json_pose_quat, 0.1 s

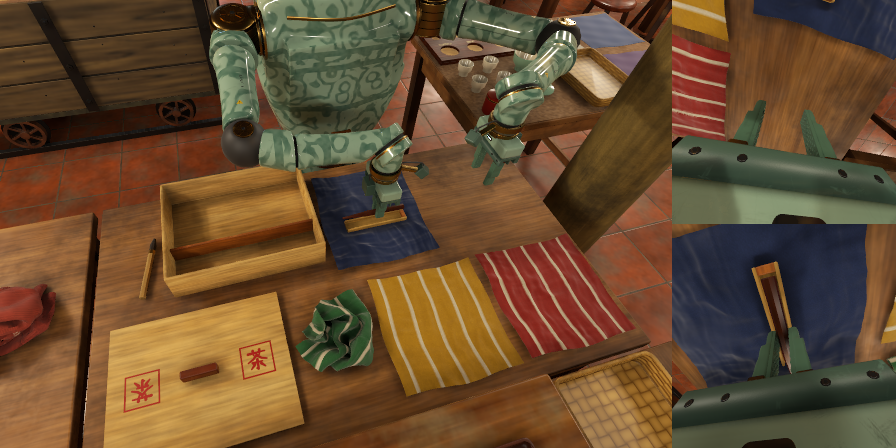R 447 8 59, 1 0 -100, 100 -1 1, 14. L 481 243 164, 0 -1 -100, -100 0 0, 46. Base. Camera 1003 -285 813, -57 19 -80, 28 96 3
{"right": {"position": [0.447, 0.008, 0.059], "rotation": [0.004, 0.710, 0.704, 0.002], "gripper": 0.014}, "left": {"position": [0.481, 0.243, 0.164], "rotation": [0.002, 0.706, -0.709, 0.002], "gripper": 0.046}, "base": [0.000, 0.000, 0.000]}

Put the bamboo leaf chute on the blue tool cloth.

{"right": {"position": [0.447, 0.007, 0.057], "gripper": 0.010}}
